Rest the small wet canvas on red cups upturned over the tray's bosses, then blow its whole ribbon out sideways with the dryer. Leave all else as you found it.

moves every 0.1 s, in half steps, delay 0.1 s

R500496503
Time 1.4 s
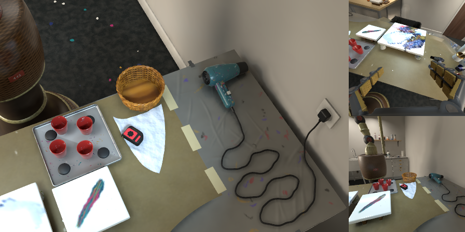C560 R307774395544563436427484434132e298630459

B500502500
B501508500
B502517500
R506496505 B503526500
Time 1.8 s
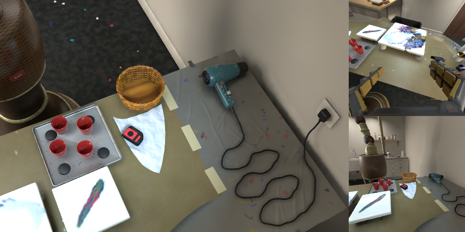C560 R308774396544564436427484434132e299630460

B504534499
B505542499
B506548499
B507554500
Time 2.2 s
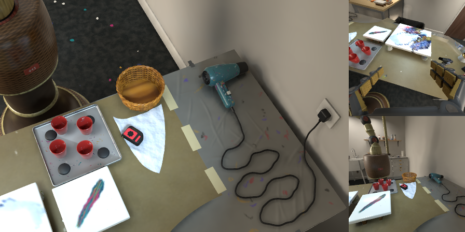C560 R322774406544564436427484434132e311630468

B507559500
B508564499
B508567499
B508569499
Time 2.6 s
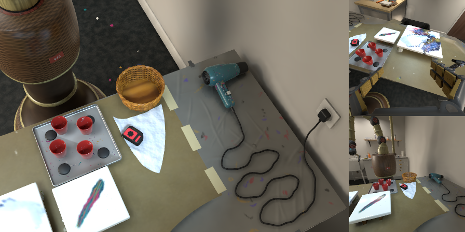C560 R340774419544564436427484434132e332630483

B508569499
B509569499
B509568499
B508566499
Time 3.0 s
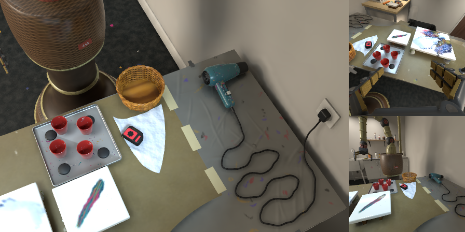C560 R368774439543564436426484434132e356630500

B507563499
B507559499
B506553499
B506547500
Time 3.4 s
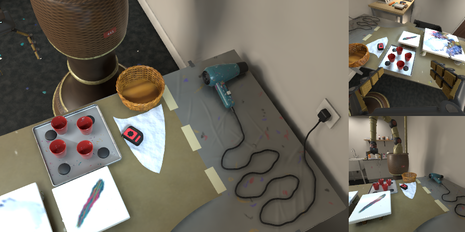C560 R387774453543564436426484435132e379630516

B505540500
B504532500
B503524499
B502516499
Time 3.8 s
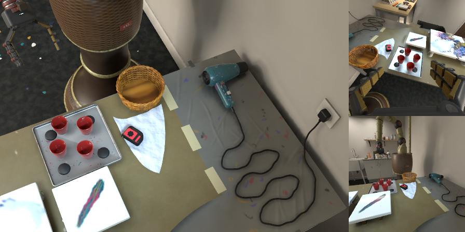C560 R403774464543564436426484435132e393630526

hold
hold
hold
hold
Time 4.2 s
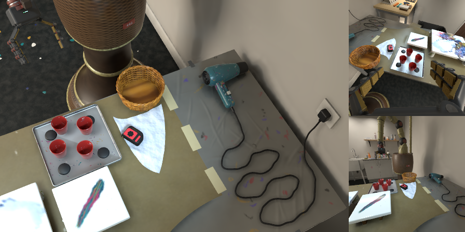C560 R405774465543564436426484435132e397630529

hold
hold
hold
hold
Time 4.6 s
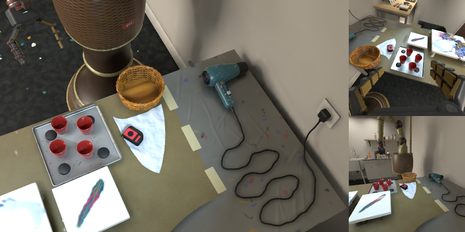C560 R405774465543564436426484435132e397630529

hold
R503508490500504500460
R505520477502508499460
R509538454503514498460
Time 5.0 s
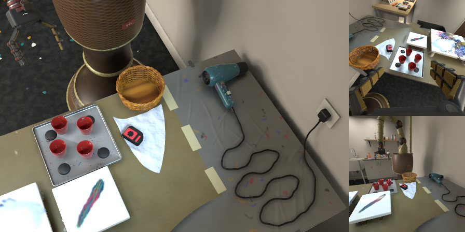C560 R405776463542564435425484436132e397631528

R510552434503520498500
R514564424505524497500
R515566421505526497460
R515566421505526497460
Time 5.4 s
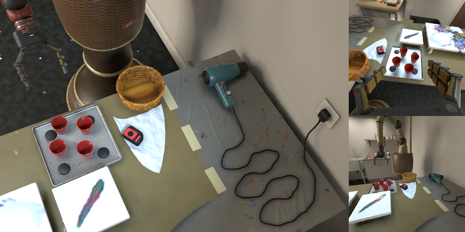C560 R407789448534565432416489447117e397640515

R513564422505526497466
R512564420507526495500
R512566420507526495500
R511564423507524495500
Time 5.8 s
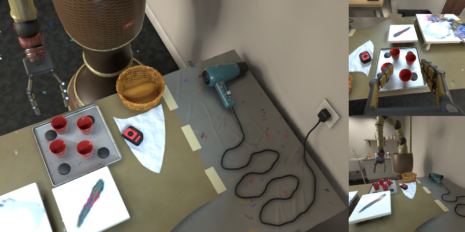C560 R410804430524568430407495463083e402653499

R512556430507522495500
R509540447505518497500
R506524467503512498500
R502508486
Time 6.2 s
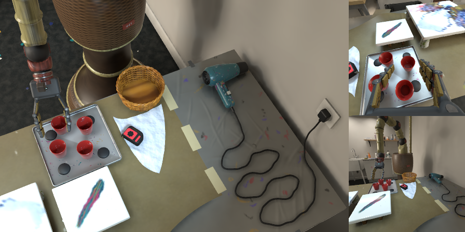C560 R412816417516571431403500477079e409664487

hold
hold
hold
hold
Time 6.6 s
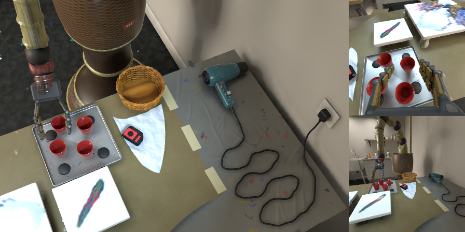C560 R412816415515571431402500478079e410666486

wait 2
R500494503
hold
R500494503
hold
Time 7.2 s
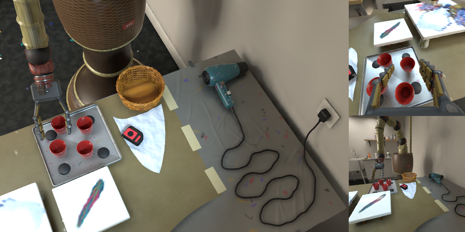C560 R412816415515571431402500478079e410666486

hold
R500506500
R502520496
R502536489
R503544483
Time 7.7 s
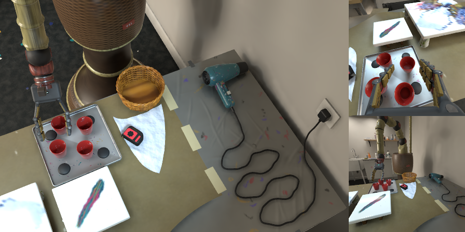C560 R412819415515571431402500478079e410668485

R503542480
R506534481
R505522487
R503512493500502500500
